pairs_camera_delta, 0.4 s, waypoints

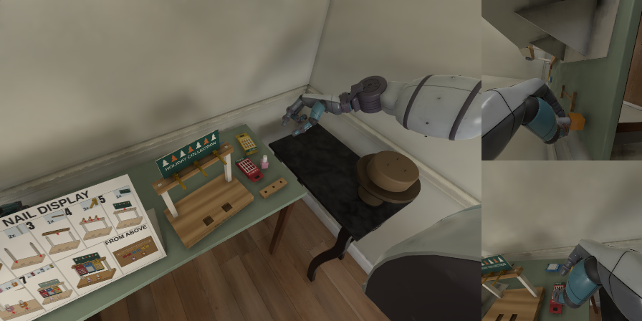R 174 -118 740, -66 71 25, -50 -66 56, 19, tips 21 31 153, 22 85 155, 9 54 93. L -753 161 725, 0 -8 100, -99 12 1, 3, tips 22 -41 153, 25 -73 154, 9 -54 88. Base. Camera 1510, 0 -65 -76

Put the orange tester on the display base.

R: position x=+0 y=+0 z=-1 grip=+1 thumb thumb_x=+0 thumb_y=+0 thumb_z=+0 index index_x=+0 index_y=+0 index_z=+0 middle middle_x=-1 middle_y=+0 middle_z=+0 | L: position x=+17 y=-60 z=-68 rotation rx=-0.8 ry=-3.5 rz=+0.6 grip=-3 thumb thumb_x=+1 thumb_y=-11 thumb_z=-3 index index_x=+1 index_y=+10 index_z=-3 middle middle_x=+0 middle_y=+0 middle_z=-6 | base forward=+0 left=+0 turn_left=+0.0
